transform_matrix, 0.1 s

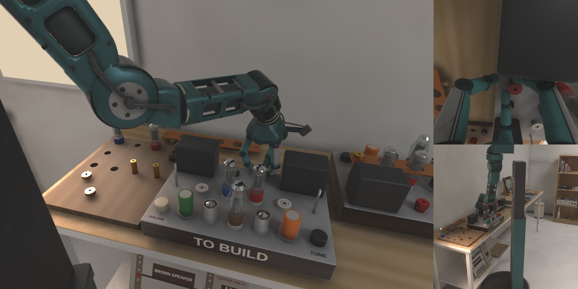R 266 -446 87, 0 -1 -100, -65 76 -1, 31, tips 0 -24 153, 21 12 153, -20 12 152. Base. Camera -251 -203 497, 83 -19 -52, -21 -98 2
matrix: -0.761 -0.649 0.000 0.266 -0.649 0.761 -0.007 -0.446 0.004 -0.006 -1.000 0.087; gripper: 0.031; thumb: 0.000 -0.024 0.153; index: 0.021 0.012 0.153; middle: -0.020 0.012 0.152
base: 0.000 0.000 0.000

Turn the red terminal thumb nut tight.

matrix: -0.761 -0.649 0.004 0.260 -0.649 0.761 -0.004 -0.422 0.000 -0.006 -1.000 0.087; gripper: 0.030; index: 0.020 0.012 0.152; middle: -0.020 0.011 0.152
